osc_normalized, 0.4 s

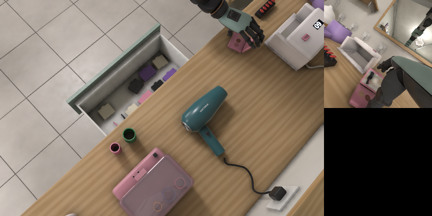R 392 88 432, 46 15 -87, 83 27 48, 96, tips 15 -12 123, 26 105 124, 5 106 125, -16 106 122, -40 102 103. Camera 520 -515 1297, -16 22 -96, 71 71 4

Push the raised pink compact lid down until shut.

[-0.005, 0.002, -0.060, 0.000, 0.000, 0.000, -1.00, 0.000, 0.000, 0.000, 0.000, 0.000, 0.000, 0.000, 0.000, 0.000, 0.000, 0.000, 0.000, 0.000, 0.000, 0.000]
